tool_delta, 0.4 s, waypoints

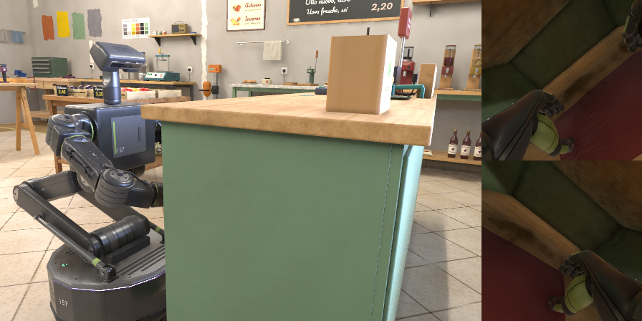R 54 521 1024, 31 94 -13, 83 -34 -44, 53, tips 16 15 125, 21 82 126, 4 83 125, -12 84 122, -28 86 110. L 144 520 1237, 30 94 -15, -82 34 46, 56, tips 14 -12 124, 21 -83 125, 4 -83 125, -12 -83 122, -27 -85 109. Camera 948, 1 23 97, 100 -2 0

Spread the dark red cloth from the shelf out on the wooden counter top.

R489476489514498503513t497487499i500500500m500500500r500500500 L510502501487500500512t508513499i500500500m500500500r500500500l500500500
